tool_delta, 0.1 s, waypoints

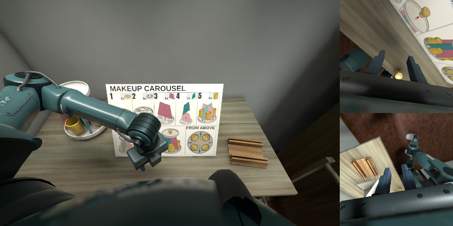R 450 343 71, -25 97 1, -8 0 -100, 25. L -67 487 211, -5 100 5, 80 1 61, 50. Base. Head 19 48. Camera 584, 0 74 67, 100 0 0

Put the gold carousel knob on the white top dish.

R500500500501500500500 L453516517500503499500 B500500500 E501500
